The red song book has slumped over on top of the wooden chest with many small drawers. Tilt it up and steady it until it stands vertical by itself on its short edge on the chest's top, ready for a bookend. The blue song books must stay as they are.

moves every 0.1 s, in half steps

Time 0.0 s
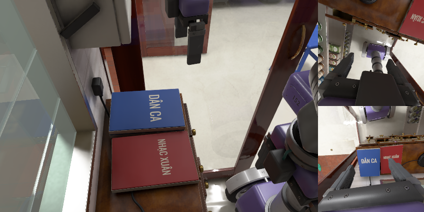C549 R514590367500600500520500402094e581516398 L546607288500600500480500598094e612514277

hold
R501502496500502502500
R500506490498506502500
R501514478493512505500
R499524465488520508500
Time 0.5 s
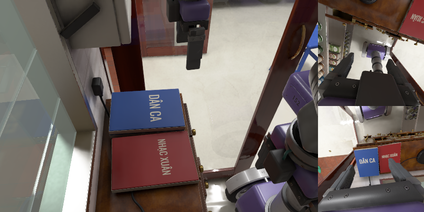C549 R514592364498600498515498401094e581516397 L546607288500600500480500598094e612514277

R501528459486526509500
R502530455486530509500
R500532455485532511500
R498532454485530511500
R499532459483530511500
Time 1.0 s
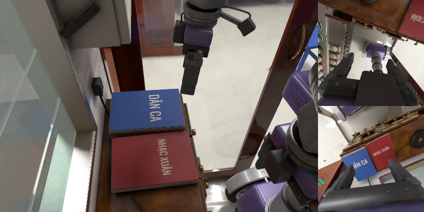C549 R514601351485598485486483402094e582515396 L546607288500600500480500598094e612514277

R498530461483530513492
R498530463485530513500
R498530465485530511486
R495530466485532511500
R495530468485532511480
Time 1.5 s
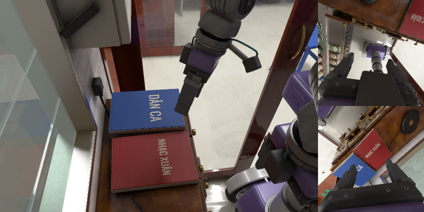C549 R513610341468592478461466414075e583515391 L546607288500600500480500598094e612514277

R496530472485530511500
R497530475483530511494
R497530475483530511500
R495528476485532513494
R494528480485532513500
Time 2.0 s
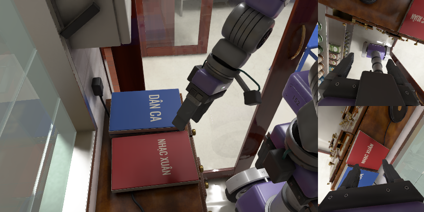C549 R512618334452585477443450435062e585514376 L546607288500600500480500598094e612514277

R494526482485530511500
R493526486485530511500
R494526489483532511500
R494526489483532511500
R494528490485530511500
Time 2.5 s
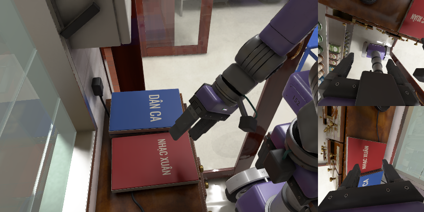C549 R510625330437576481433435462062e591520352 L546607288500600500480500598094e612514277

R491526494487530513500
R493526496485530513500
R494524499485528511500e520544435
R494520501488524508500
R496514499492518507500
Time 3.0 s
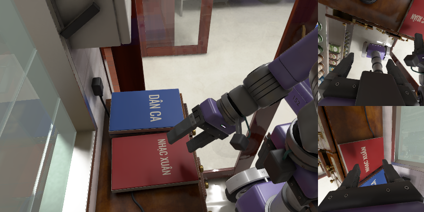C549 R508631330426567489434426489062e595531334 L546607288500600500480500598094e612514277

R498510500495512505500
hold
hold
R498502500
R494508499500500500500
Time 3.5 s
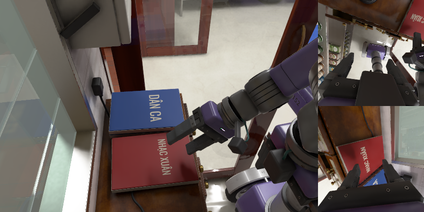C549 R508632330425565491435424492062e597534330 L546607288500600500480500598094e612514277

R488514497500500502500
R482524496499500504500
R479532495499500506500
R482532496501500506500
R490524498501500504500
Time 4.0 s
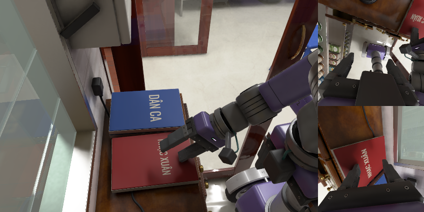C549 R503639329422562491438422493062e592542326 L546607288500600500480500598094e612514277

R496514499500500502500
R498514500
R502514498
R509514498
R521514496
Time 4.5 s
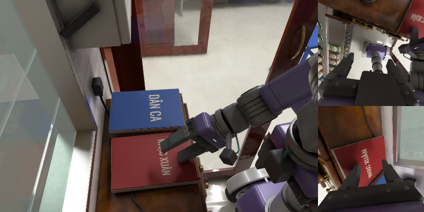C549 R504640329421561491440420493060e592543325 L546607288500600500480500598094e612514277

R533514497e526506485
R539514498
R537514500
R529512500
R520512500
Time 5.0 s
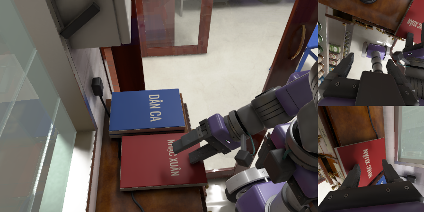C549 R511640328421560491440420493061e599544322 L547607288500600500480500598094e612514277

R518502502501500496500
R520494504500500500500
R535494510499500504500
R552500515499500506500
R554518516499500506500
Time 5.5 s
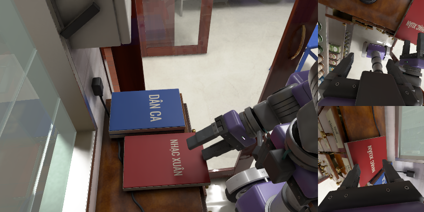C549 R521640330419558490442419493062e606543321 L547607288500600500480500598094e612514277

R542530513499500506500e527538471
R525528508
R512520503
R505510503
hold
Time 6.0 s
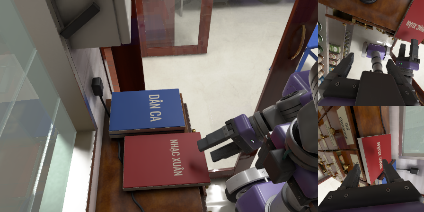C549 R526645332418556490444417494062e609549317 L546607288500600500480500598094e612514277

hold
hold
R497506497502502502500
R493512496501502506500
R482516496498502508500
R472516496498504510500
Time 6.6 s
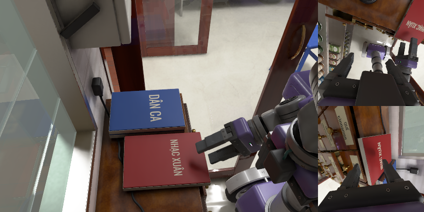C549 R524647331416553491447415495062e609554314 L547607288500600500480500598094e612514277

R470514497500506510500
R474508496500504508500
R482504498499502506500
R488500499499502504500e503516495
R492492500
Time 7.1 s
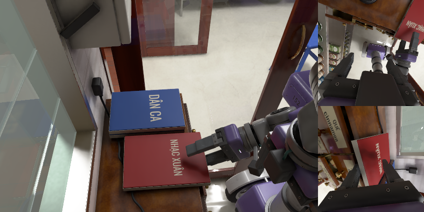C549 R517649331412547494453412497062e608562312 L546607288500600500480500598094e612514277

R496482499
R496466501
R492448500
R488436499
R484436499500500500460e511448523
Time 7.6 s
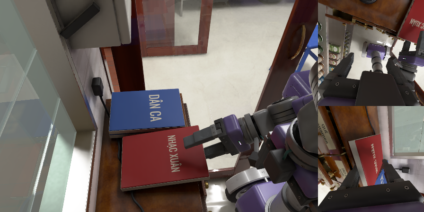C549 R516640331412547494453412497062e609551316 L546607288500600500480500598094e612514277

R482444498500500500460
R482456498500500502460
R486470499
R490482500500500500460
R496492499500500500468
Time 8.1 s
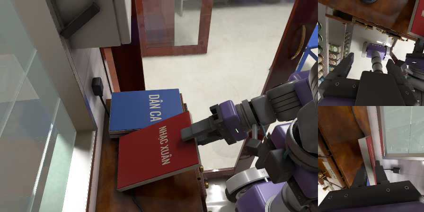C549 R512628330412547494453412497018e610543320 L546607288500600500480500598094e612514277

hold
R500500500
hold
R500498500500500498500
R494492499501500494500
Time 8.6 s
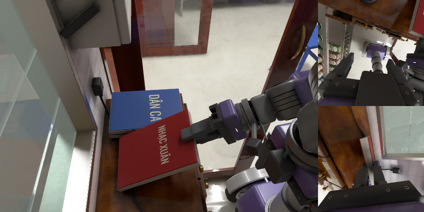C549 R511627330412548494452412497017e610543320 L546607288500600500480500598094e612514277

R488482499501500488500
R480466498501500478500
R474452496501500467500
R476450497501500466500
R484452497501498467500
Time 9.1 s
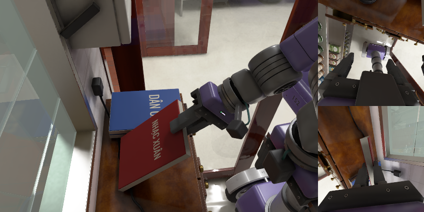C549 R506617330428570496430428496017e603526336 L546607288500600500480500598094e612514277

R486456497503498470500
R487458495503500470500
R487464495503500470500
R487468495501500469500
R487472495501500469500
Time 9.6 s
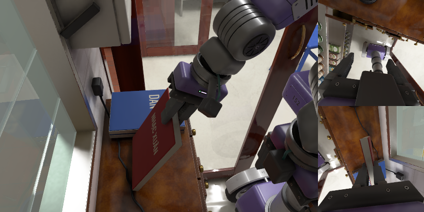C549 R503608329452588497412452494017e593520350 L546607288500600500480500598094e612514277

R489476495501500467500
R489480494503500468500
R489484494503500470500
R489488494503500470500
R491490496502500472500
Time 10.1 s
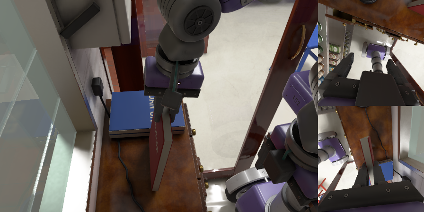C549 R500603328486599500401486493017e578527352 L546607288500600500480500598094e612514277

R495496497501500478500
R497500495500500482500
R498504498501500488500
R498506498499500494500
R500508498
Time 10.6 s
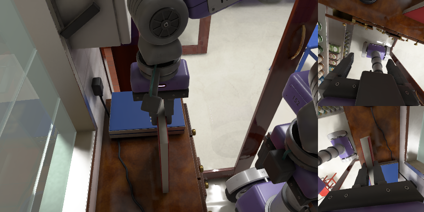C549 R499605327500600500400500493017e569535352 L546607288500600500480500598094e612514277

R500506500
R500506500
R500504500500500498500
hold
R502502502
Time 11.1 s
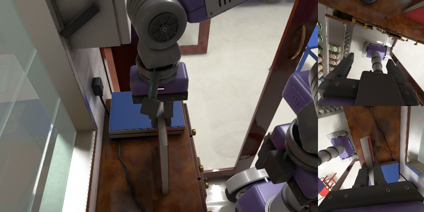C549 R499606327500600500400500493017e568536352 L546607288500600500480500598094e612514277

R502502502500500500500
hold
hold
R500504502500500498518
hold
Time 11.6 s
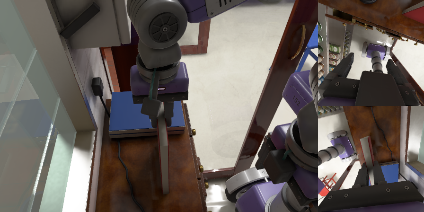C549 R499606327500600500400500493017e568535352 L546607288500600500480500598094e612514277

hold
hold
hold
hold
R500500498500500500524
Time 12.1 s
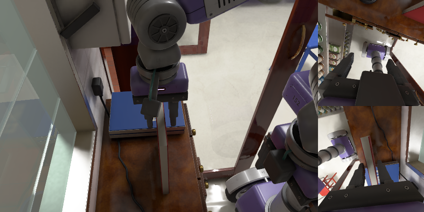C549 R499606327500600501400500493042e568536352 L546607288500600500480500598094e612514277

R500498500
R500498500500500500530
R500496500
R500494500500500500520
R500488500
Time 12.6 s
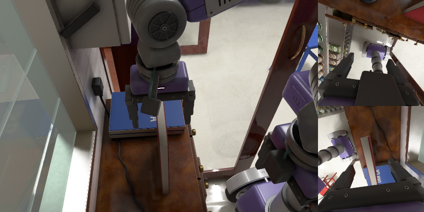C549 R499605327500600501400500493094e568536352 L546607288500600500480500598094e612514277

R502480500
R508464500
R514450501
R530446503
R546448504
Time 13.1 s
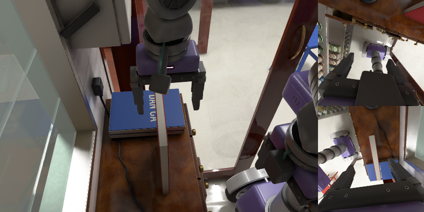C549 R504594327500600500400500493094e572531354 L546607288500600500480500598094e612514277

R564456506
R577464505
R579472505
R572480506
R553488503
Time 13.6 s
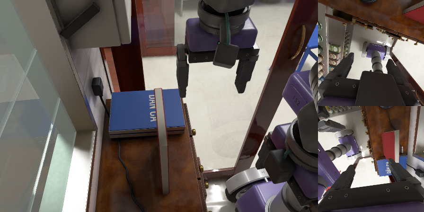C549 R523586329500600500400500493094e589517360 L547607288500600500480500598094e612514277

R532494503
R514498501
hold
hold
hold
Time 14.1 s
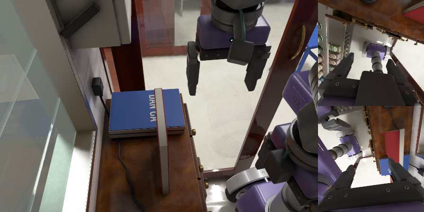C549 R526585329500600501400500493094e592515362 L546607288500600500480500598094e612514277

hold
hold
hold
hold
hold
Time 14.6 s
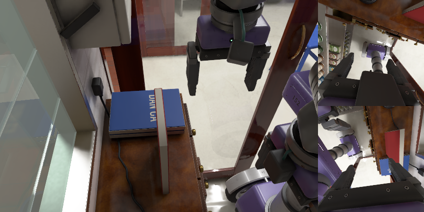C549 R526585329500600501400500493094e592515362 L546607288500600500480500598094e612514277

done
